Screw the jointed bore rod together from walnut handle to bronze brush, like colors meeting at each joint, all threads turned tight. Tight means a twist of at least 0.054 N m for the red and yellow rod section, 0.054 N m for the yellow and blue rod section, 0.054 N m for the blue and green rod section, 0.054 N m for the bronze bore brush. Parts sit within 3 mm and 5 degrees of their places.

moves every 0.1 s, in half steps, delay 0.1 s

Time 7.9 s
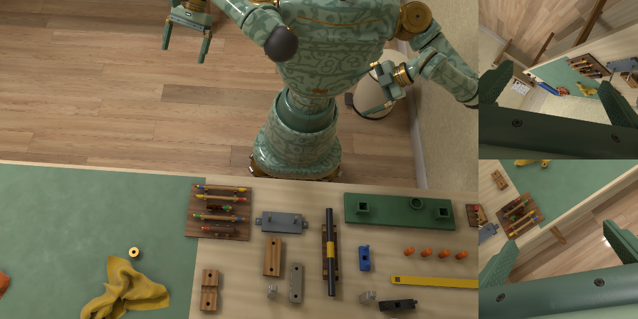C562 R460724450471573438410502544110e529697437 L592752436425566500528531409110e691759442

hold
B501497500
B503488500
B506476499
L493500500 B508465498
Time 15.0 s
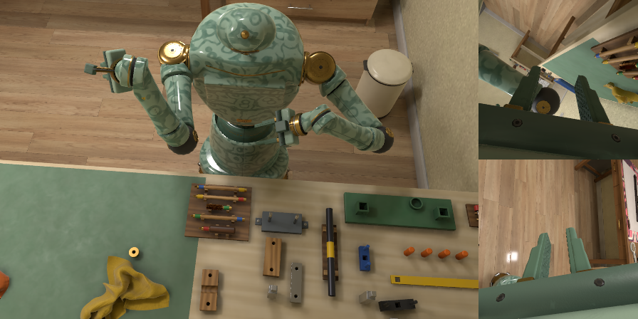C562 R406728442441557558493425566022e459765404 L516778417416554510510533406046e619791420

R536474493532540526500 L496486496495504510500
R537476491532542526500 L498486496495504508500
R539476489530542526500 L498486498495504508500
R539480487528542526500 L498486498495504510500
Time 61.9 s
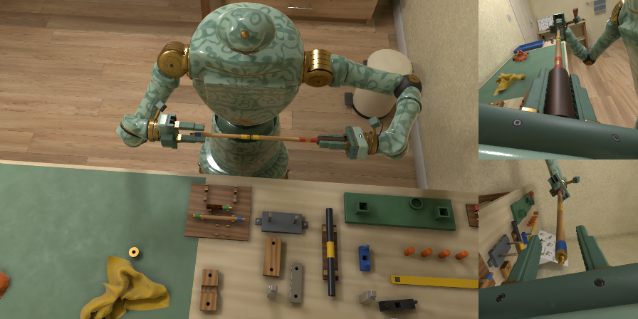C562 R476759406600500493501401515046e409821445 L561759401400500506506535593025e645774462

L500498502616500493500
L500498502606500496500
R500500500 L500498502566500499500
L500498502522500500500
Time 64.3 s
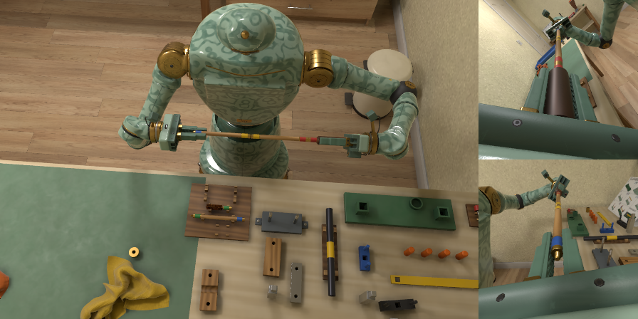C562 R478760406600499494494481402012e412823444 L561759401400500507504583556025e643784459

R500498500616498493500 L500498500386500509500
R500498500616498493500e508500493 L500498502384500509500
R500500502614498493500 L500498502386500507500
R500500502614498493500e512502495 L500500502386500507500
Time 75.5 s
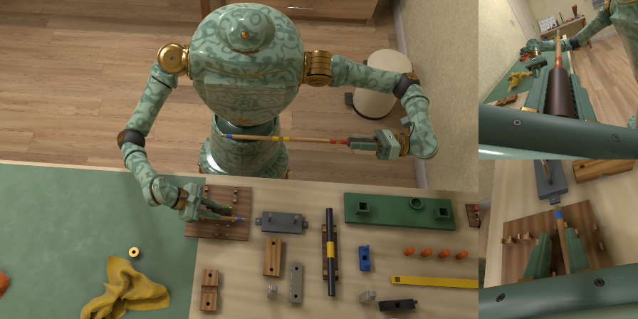C562 R487806361580559493491501400021e410800424 L583759399400501506506550586025e645777465

hold
R498498502500500500500
R500502502 L500498502506500502500
R508518499 L500498502538500499500
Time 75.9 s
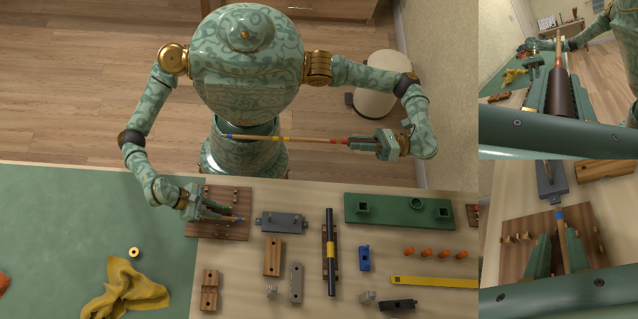C562 R487806361580559493492500400021e410800423 L583759399400500506506546588025e645777465

R516536497 L500498502574500496500
R518540497 L500498500590500495500
R516536497 L500498502592500495500
R512526499 L500498502594500495500
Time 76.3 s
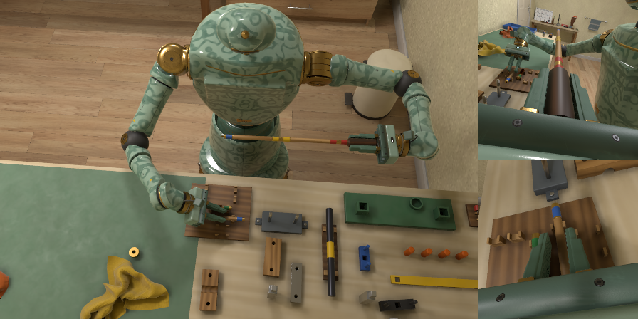C562 R491814360580559493492500400021e412803424 L583759399400501506506493600025e646775466

R508520501 L498498502594500495500
R504512502 L498498502592500495500
R502504500500500500479 L500498502586500498500
R500500500 L500498502554500498500
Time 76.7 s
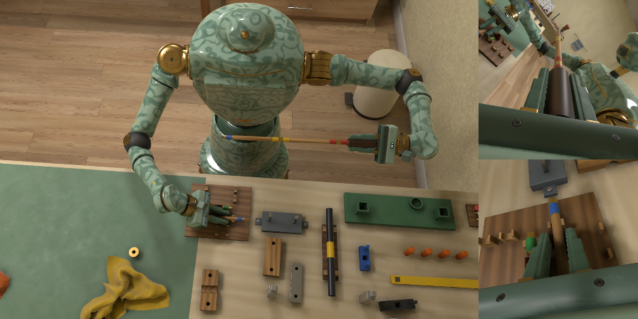C562 R492818360580559493492500400018e414805424 L583759399400501507504430571025e646773466

L500498502
L500498502502500502500
hold
hold
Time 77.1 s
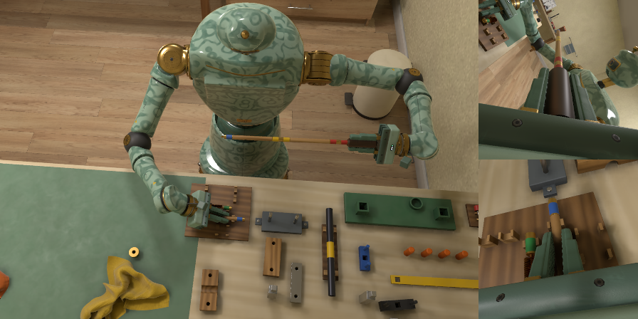C562 R492818360580559493492500400011e414805424 L583759399400501507504419559025e646773466

R498486502
R494470506
R481454517500498500500e484492503
R466448531e469490514
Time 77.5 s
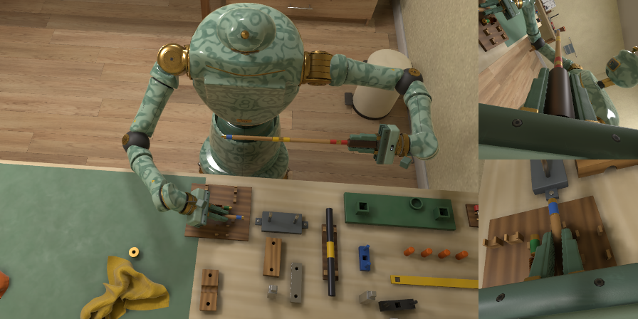C562 R491813361580559493492500400011e413804424 L583759399400501507504419559025e646773466

R449446546500498498500e452488526
R436442557
R432444561500496498500
R433442563
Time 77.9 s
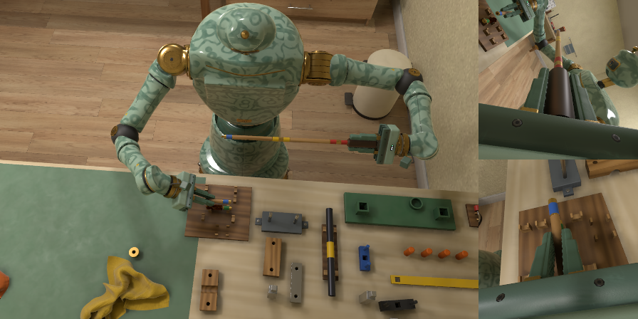C562 R479801371581558493492499400011e403801429 L583759399400501507504419559025e646773466

R445438566
R461434569
R479426570
R493420571
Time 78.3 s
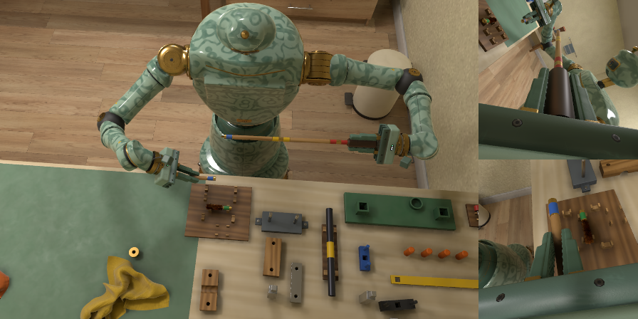C562 R469790383581558494493499400011e391796438 L583759399400501507504419559025e646773466

R501418572e490476499
R505420570
R510428557
R515438543
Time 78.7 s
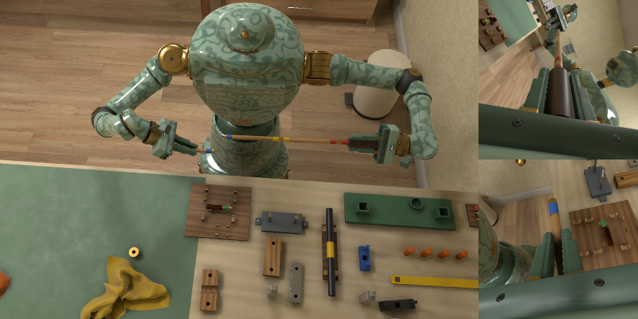C562 R469770400581558494493499400011e388791439 L583759399400501507504419559025e646773466

R516454523
R515470509
R508486503
R502494502
